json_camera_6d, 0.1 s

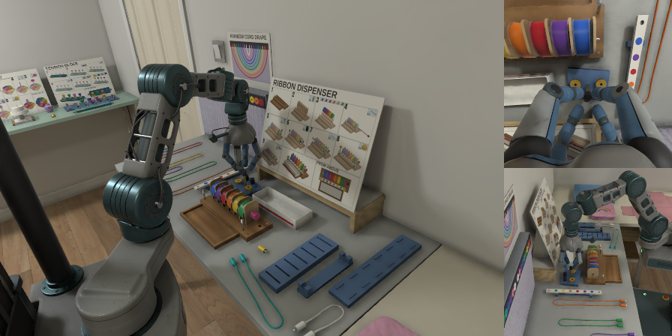R -30 -7 1123, 9 88 47, 18 -48 86, 28, tips 0 -24 158, 23 0 158, 0 24 157, -24 0 157. Base. Camera 605, -9 -88 -46
{"arm": {"position": [-0.030, -0.007, 1.123], "rotation": [-0.979, -0.005, 0.205, 0.182, -0.480, 0.858], "gripper": 0.028, "thumb": [0.000, -0.024, 0.158], "index": [0.023, 0.000, 0.158], "middle": [0.000, 0.024, 0.157], "ring": [-0.024, 0.000, 0.157]}, "base": [0.000, 0.000, 0.000]}

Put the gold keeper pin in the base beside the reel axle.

{"arm": {"position": [-0.029, 0.005, 1.129], "rotation": [-0.979, -0.004, 0.205, 0.182, -0.481, 0.858], "gripper": 0.028, "thumb": [0.000, -0.024, 0.157], "index": [0.023, 0.000, 0.158], "middle": [0.000, 0.024, 0.157], "ring": [-0.024, 0.000, 0.157]}, "base": [0.000, 0.000, 0.000]}
